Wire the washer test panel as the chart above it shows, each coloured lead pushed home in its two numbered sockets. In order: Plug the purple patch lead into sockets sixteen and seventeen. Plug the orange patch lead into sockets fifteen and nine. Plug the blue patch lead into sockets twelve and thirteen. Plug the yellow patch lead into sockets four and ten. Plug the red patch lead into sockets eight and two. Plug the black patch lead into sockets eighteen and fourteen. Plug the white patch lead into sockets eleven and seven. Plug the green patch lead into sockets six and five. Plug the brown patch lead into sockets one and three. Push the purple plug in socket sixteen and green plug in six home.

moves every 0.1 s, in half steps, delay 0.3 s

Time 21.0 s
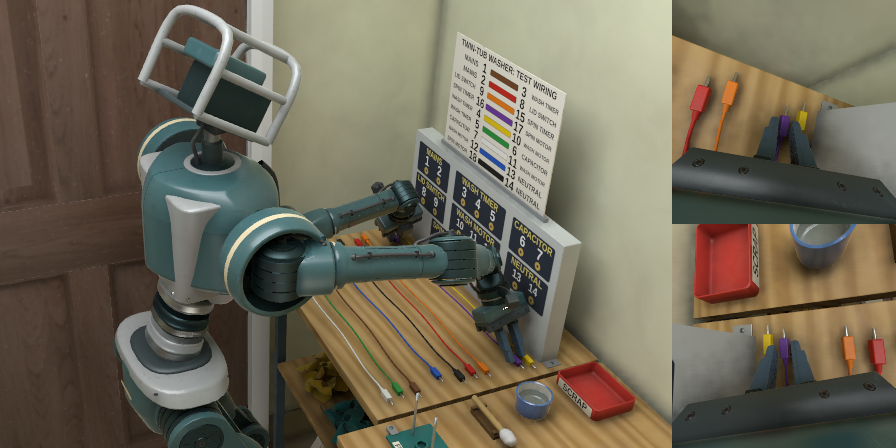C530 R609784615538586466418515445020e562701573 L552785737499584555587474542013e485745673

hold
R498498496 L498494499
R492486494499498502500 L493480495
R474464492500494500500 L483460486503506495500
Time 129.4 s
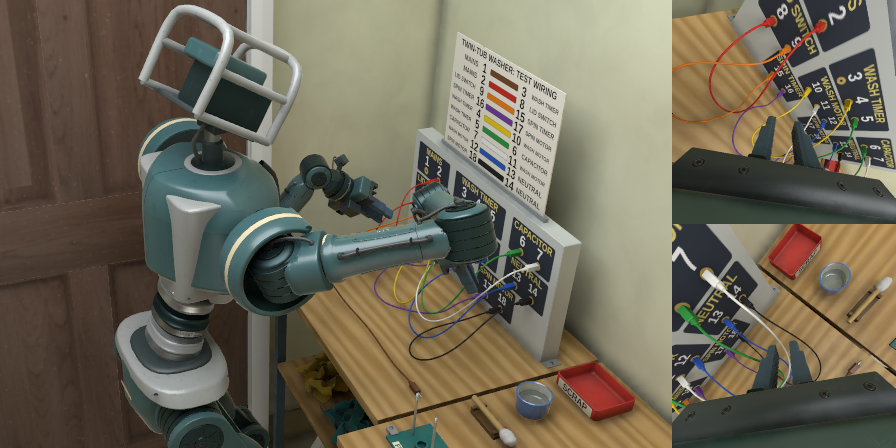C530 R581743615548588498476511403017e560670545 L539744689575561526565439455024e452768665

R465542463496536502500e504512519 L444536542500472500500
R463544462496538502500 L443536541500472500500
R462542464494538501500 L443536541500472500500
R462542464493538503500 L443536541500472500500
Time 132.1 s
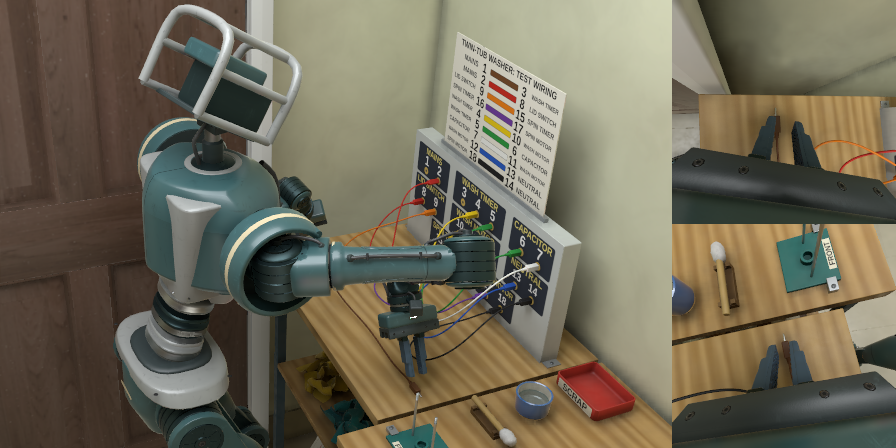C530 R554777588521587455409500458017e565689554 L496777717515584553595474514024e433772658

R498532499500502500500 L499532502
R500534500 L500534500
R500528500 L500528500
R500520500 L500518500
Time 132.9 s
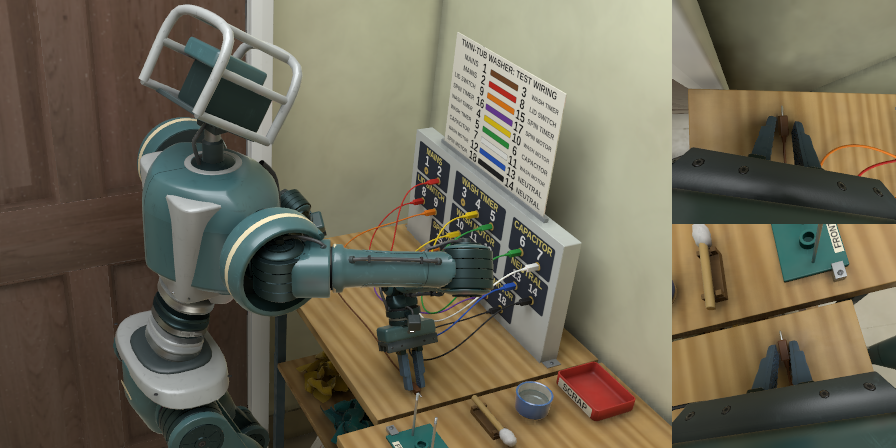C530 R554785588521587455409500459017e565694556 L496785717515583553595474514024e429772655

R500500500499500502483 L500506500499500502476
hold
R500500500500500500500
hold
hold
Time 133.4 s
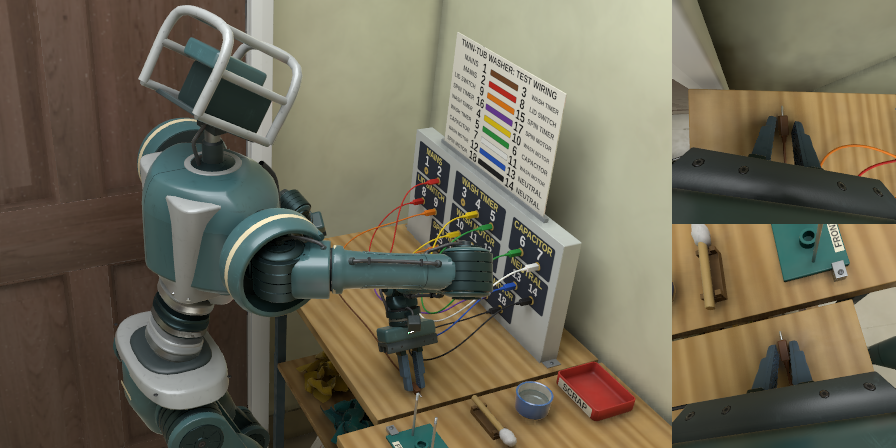C530 R554785588520587454409500459016e565695555 L496785717514584553596475514020e429772655

hold
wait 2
R501490503 L500494500
R499476504500498500500 L501480498500502500500
R499454509501492498500 L505452496502506501500e512498521
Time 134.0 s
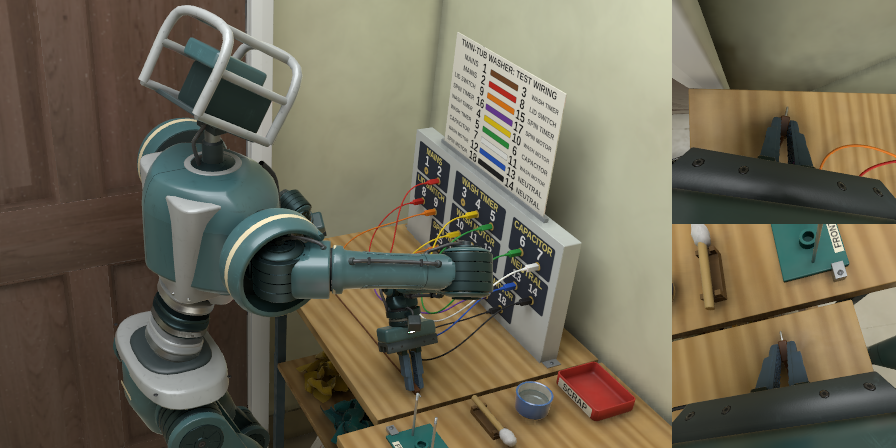C530 R554785588520587455409500459011e565695555 L496785717514584553596475514011e429772655

R501434516504486498500 L509432494503512502500e523496533
R504430532506478499500 L517428497508518506500e529494539
R507440549506472499500 L526436501513524509500
R512452567507468497500 L538446509518526510500
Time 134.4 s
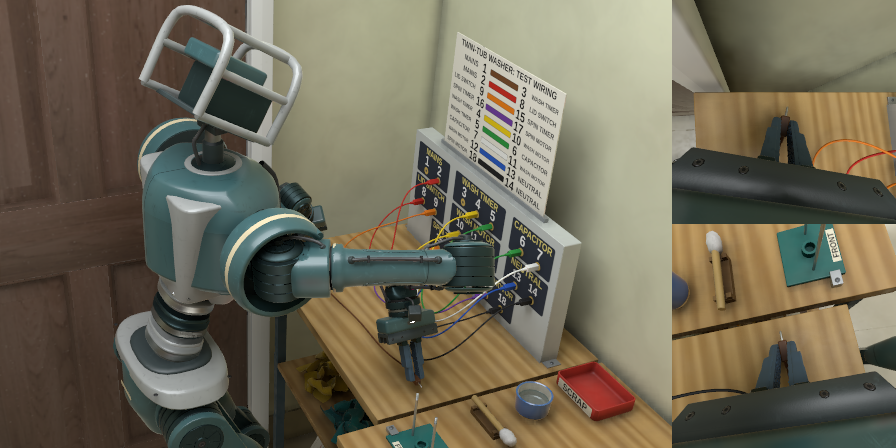C530 R554778590523587456411501455011e565692555 L497778716516583553596475511011e431772657

R515462576508466496500 L544458511520528509500
R516466579508466496500 L545462512523528509500
R515466581509466497500 L547462513523528509500
R513466582509466497500 L547462513521528508500
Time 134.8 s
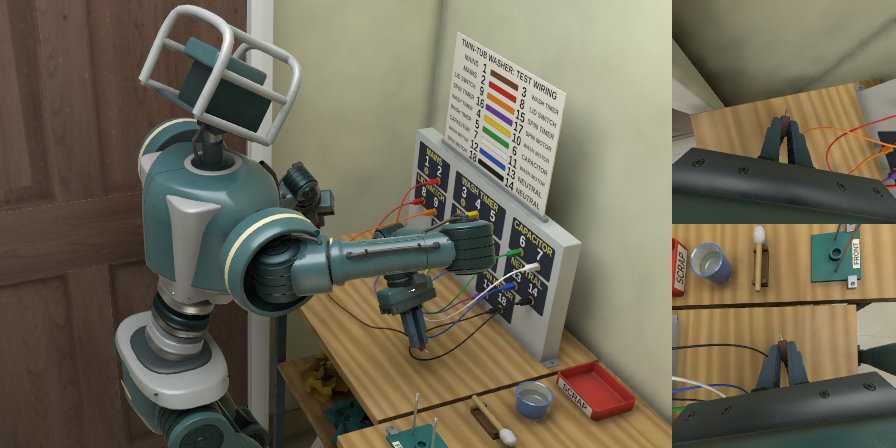C530 R556766601532588466422505437011e564683557 L503765717520579558598481491011e437771666

R515466581509466497500 L547462513520528509500
R515466581509466497500 L545462512520528509500
R515466581509466497500 L545462512519528511500
R515466581508466496500 L546464510512528511500
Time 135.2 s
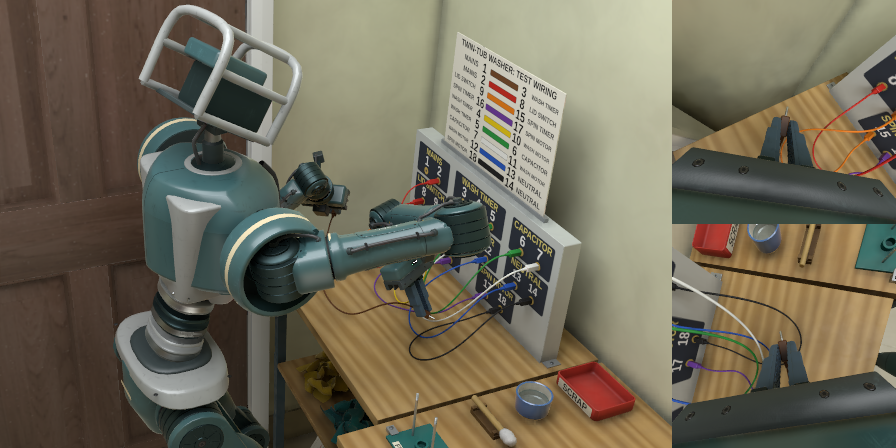C530 R559758619542589481441511420011e562679565 L513757720529570566594491468011e441768674

R513464582508466496500 L546464507504528512500e538472541
R512464584509464497500 L546466507497528515500
R512462584509464497500 L546466507490526518500
R512464584509464497500 L546466507489526519500
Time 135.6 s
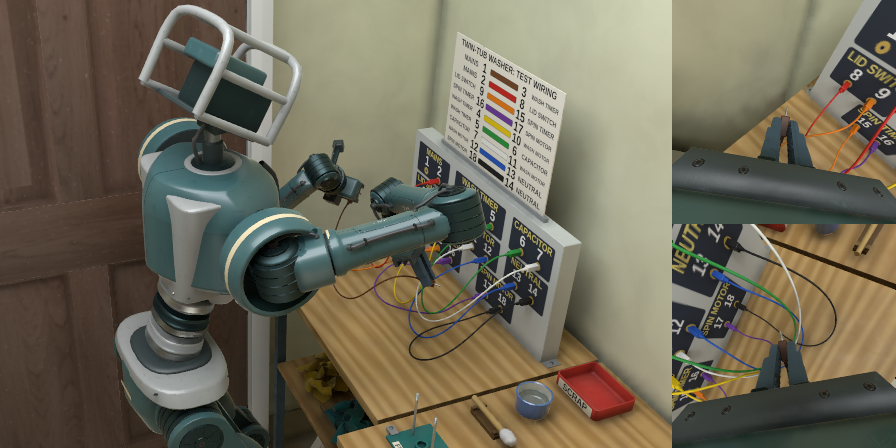C530 R562751637547588498464517408011e560676570 L523749722537565566586503449011e446764682

R511464583509464497500 L544466506490526518500
R511464583509464497500 L544466506490526518500
R511462586509464497500 L544466506490526518500
R512468584509464497500 L544470506490526518500
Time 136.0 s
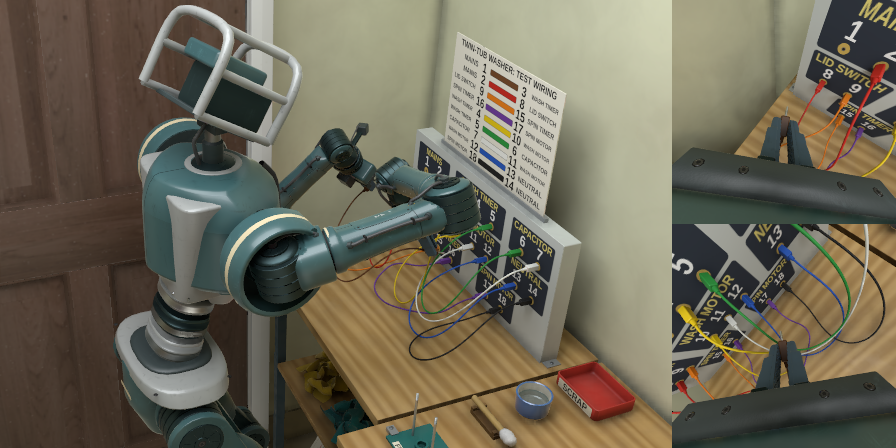C530 R565742655547587516490524403011e559675576 L533741724540574554573511432011e458756690

R512472584509464497500e489504529 L545474509491526516500
R516482582509466497500 L545484512495526514500
R520492580508468496500 L547494516500524510500
R529502567507476497500 L550504520503516507500
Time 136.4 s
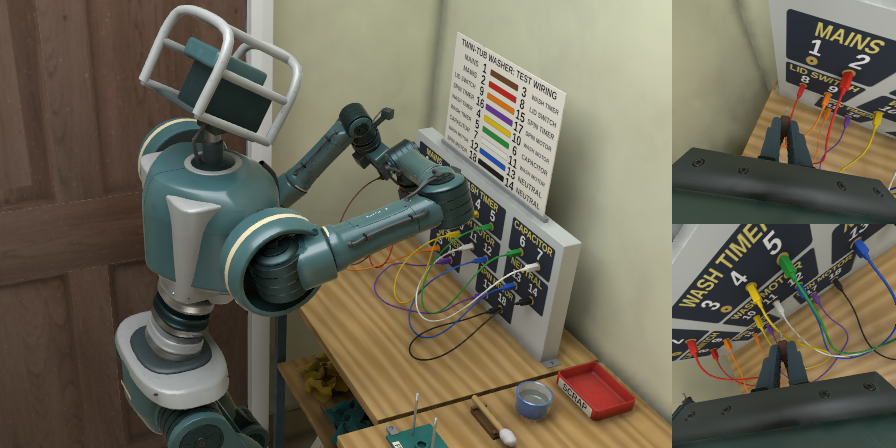C530 R567735674541584534517530406011e557675581 L543734725539583541556514418011e470745695

R535506551506484499500 L548506521503510502500
R531508529504492498500 L536506515502506501500
R521506512501498498500 L522504510
R509502504 L511500505
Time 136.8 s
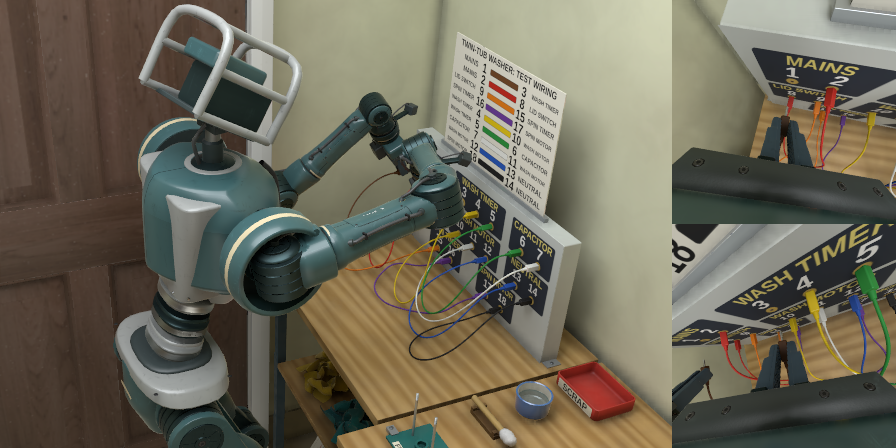C530 R573733690535582546536534413011e554679589 L554733729538586534542517411011e477736698

R504500501
L500500500
hold
hold
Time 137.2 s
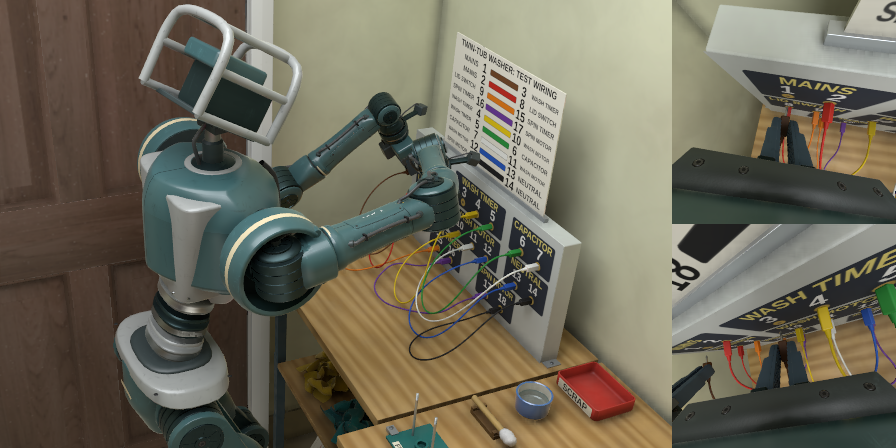C530 R576734693534581548538534414011e553683591 L558734731539586534540518410011e479733698

hold
hold
hold
hold
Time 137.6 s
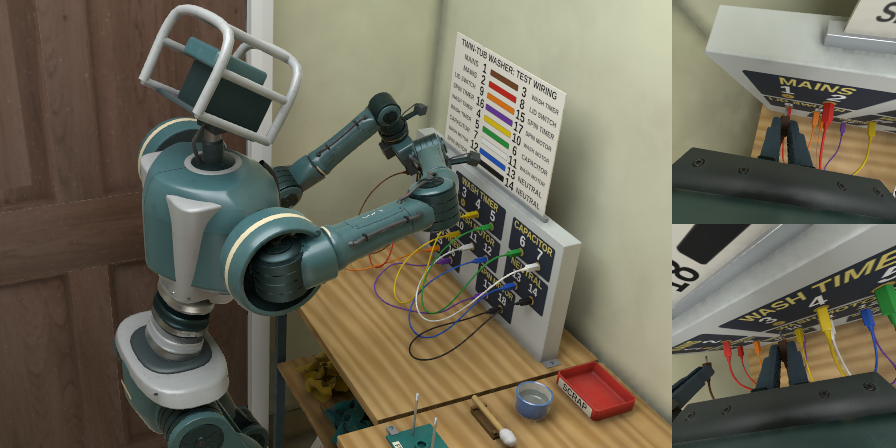C530 R576734692534581548538534414011e553683591 L558734731539586534540518410011e479733698

hold
hold
R503502502 L507504505
R507502507 L513506509
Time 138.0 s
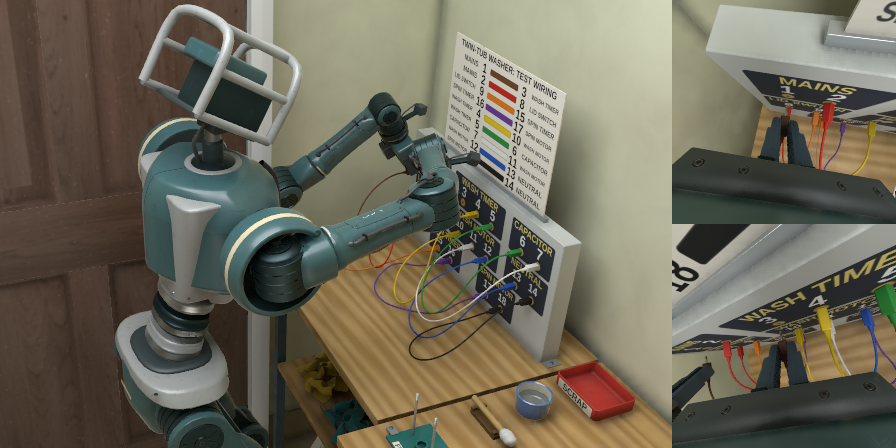C530 R576734692534581547538534414011e553683591 L558734731539586534540518410011e479733698

R513504509 L519506511
R518506510 L521506512
R522504510 L525502513
R524500512 L525500513
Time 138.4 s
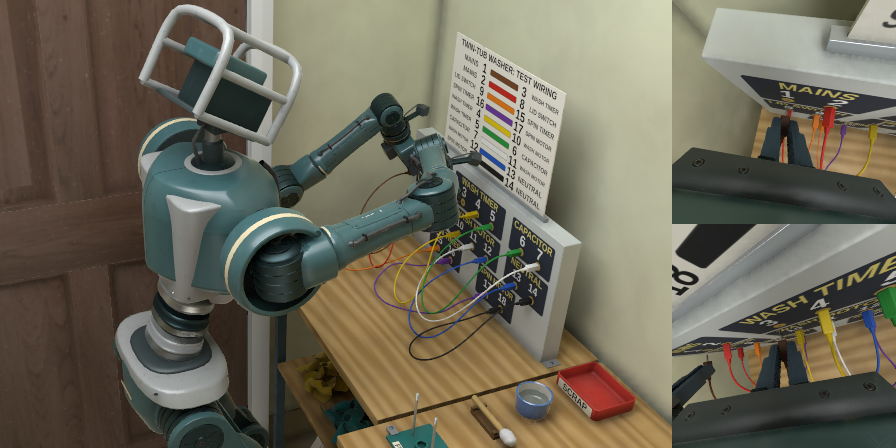C530 R578735693534581547538534414011e553683592 L560735732539586534540518410011e480733698

R528500512 L526500511
R528500512 L525500513
R526500511 L522500510
hold
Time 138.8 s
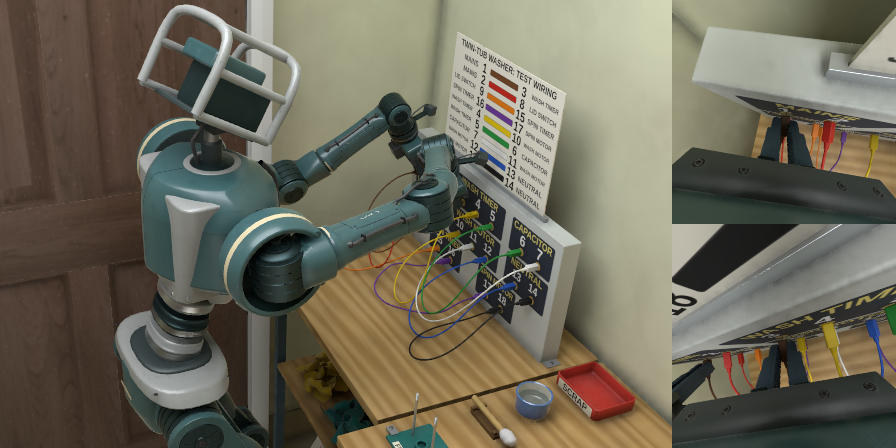C530 R581735695533582547538534414011e551685595 L564735734538586534540517410011e483729697

R514500507 L516500509
R511500505 L511500505
R503500502 L505500503
R498500499 L500500500
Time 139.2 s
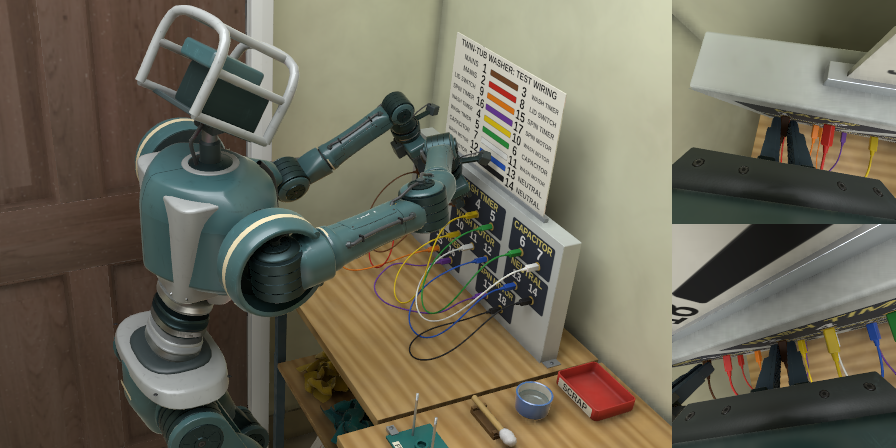C530 R582735695533582547538534414011e550687597 L565735735536587533540517410011e484727697

R497500498 L498500499
hold
hold
hold
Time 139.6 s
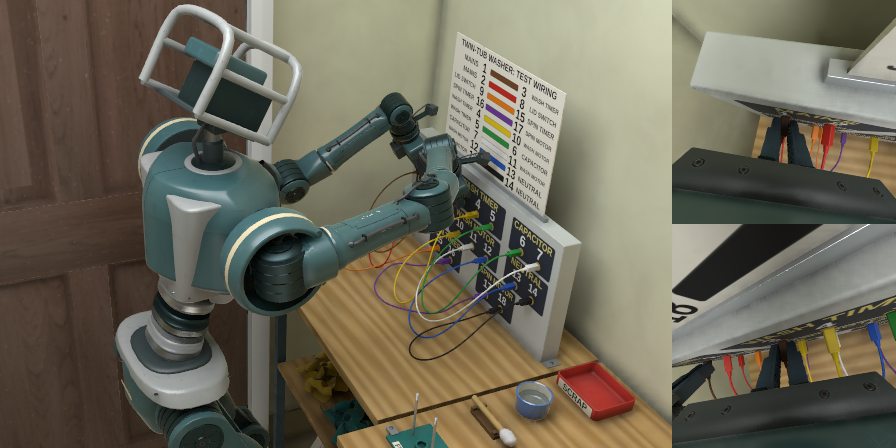C530 R582735695534581548538534414011e551686595 L565735735538586534540518410011e483728697

hold
L498500499
L497500498
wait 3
R497500498500500500510 L497500498500500500510
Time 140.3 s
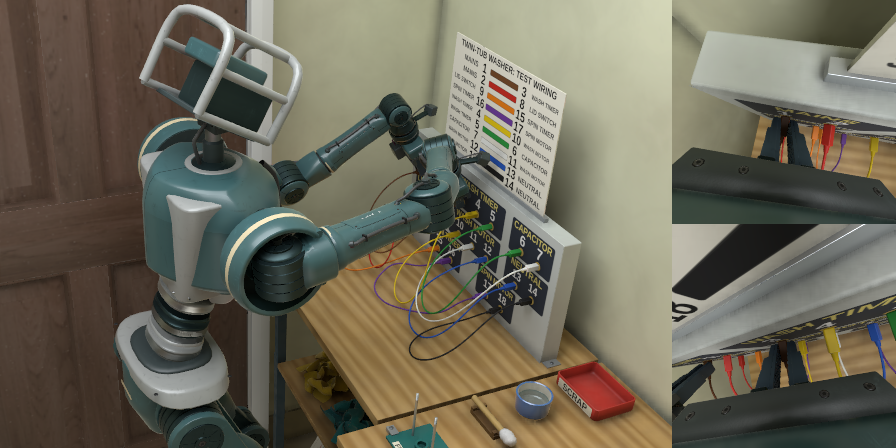C530 R582735695534581548538534414011e552685595 L565735735539585534540518410011e483729697

R497500498500500500509
hold
hold
R498498499 L498498499
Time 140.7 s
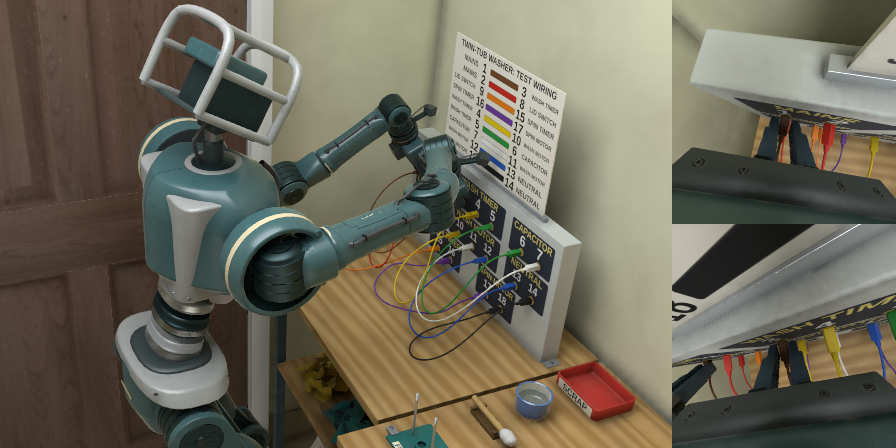C530 R582735695534581548538535414019e552685595 L564736734539585534540518410020e482730697

R488490492 L487490494
R475482483 L474482485
R458474473499500497500 L457474470502500494500
R441472466502500494500 L444470458504500488500
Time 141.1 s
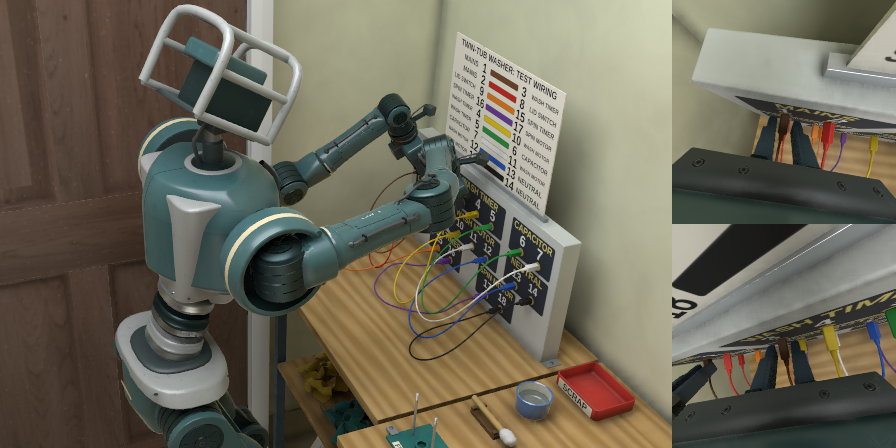C530 R581735695534581548538534414020e552685594 L564735734539585534540518410021e482730697

R429472463505500489500 L435472450506500477500
R422478461506500487540 L434476444509502470539
R421482463506500485500 L433482442511502466500
R422484465507500483500 L435482440512502465500
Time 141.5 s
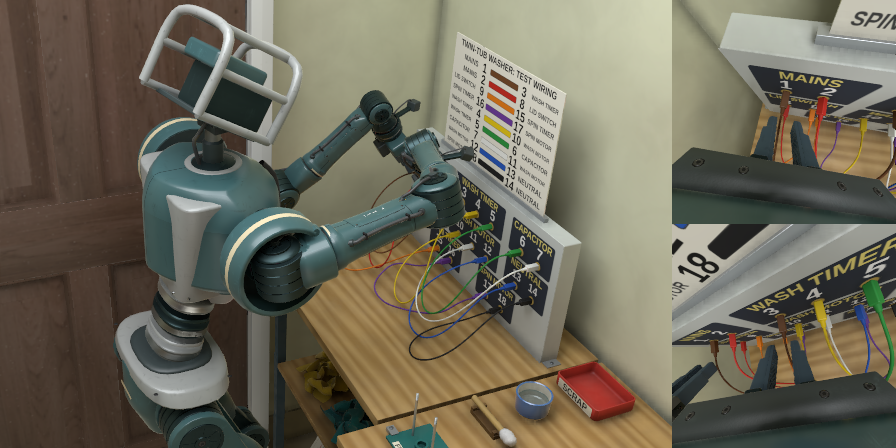C530 R571730689537579549540534415020e554679588 L554729727545582536541517410021e478735698

R425486468506500485500 L436480441511502466500
R430488471505500486500 L442482447510500468500
R450490480504500491500 L457488463506500477500
R469494488503500495500 L474492477505500486500
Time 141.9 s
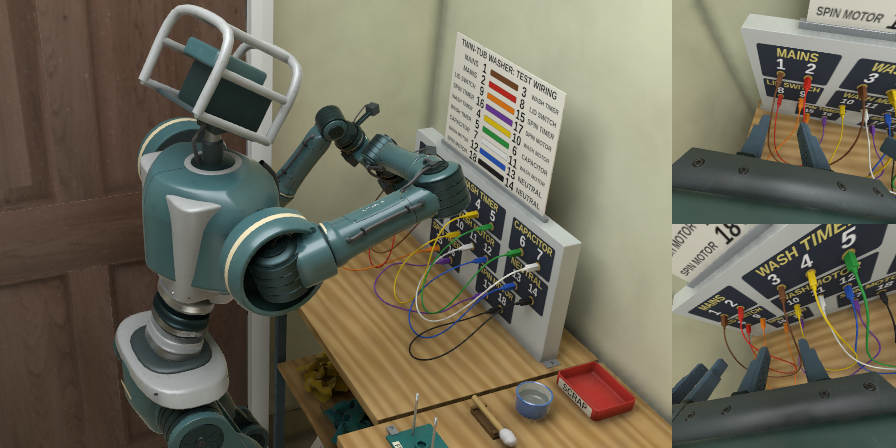C530 R554726681546571553544534417045e555671583 L539725714565564542544513411044e464750694

L491496489502500494500
R497500498
R500500500
hold
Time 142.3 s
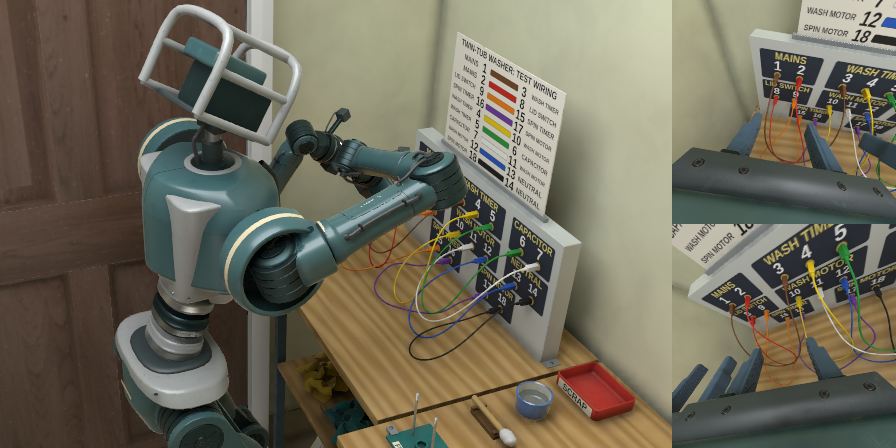C530 R544724677551566555546534418060e553667583 L531722707573551545546511412060e453758690

hold
hold
R500502500 L502502501
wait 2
R508496491497500501460 L506506495496502499460
R522492479493500503460e504486476 L516514487488502499500
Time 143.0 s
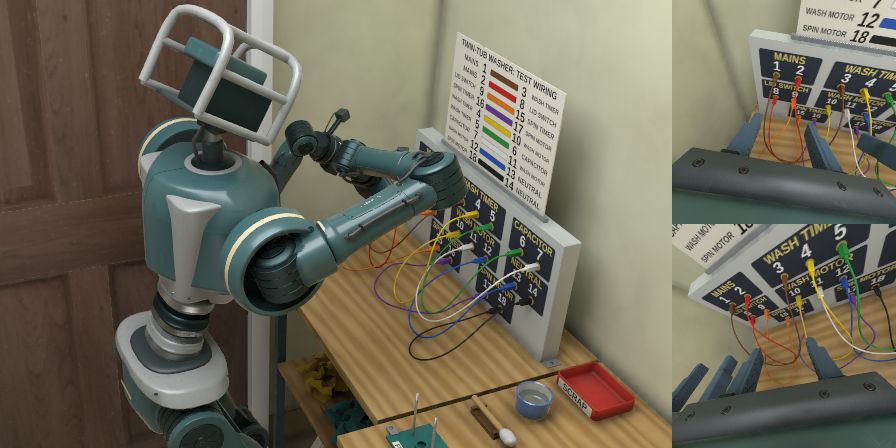C530 R544724677551566555546533418060e553667583 L531722707573552544546511412060e453759689

R541484458491502506464 L529526476480502498500
R556478444486502510500 L538536466472504498500
R568474433482502512500 L546544459467506499500
R572474431480500511500 L548546458467506499500
